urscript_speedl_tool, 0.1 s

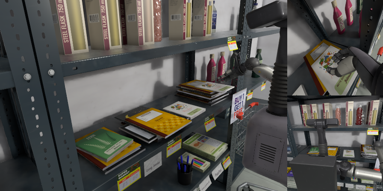R 440 314 1177, -87 45 19, 37 35 86, 27, tips 13 20 104, 18 59 105, 4 59 105, -11 59 102. Base. Camera 459, -2 32 95, 100 5 0

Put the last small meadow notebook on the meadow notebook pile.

speedl(in_tool([-0.061, 0.016, -0.117, -0.47, 0.55, 1.68]), a=5)
rq_move(170)
set_thumb([0.000, 0.000, 0.000])
set_index([0.000, 0.000, 0.000])
set_middle([0.000, 0.000, 0.000])
set_ring([0.000, 0.000, 0.000])
set_base([0.000, 0.000, 0.00])
